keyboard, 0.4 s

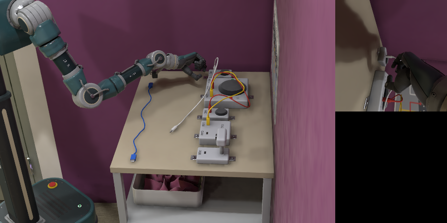R 84 1124 2029, 79 55 -29, 45 -18 88, 13, tips 17 27 106, 18 67 108, 7 43 74, -10 40 66, -22 39 60. Base. Camera 1981, -3 54 84, 100 6 0

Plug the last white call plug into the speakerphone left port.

> a37 r6 s79 i11 e19 j6
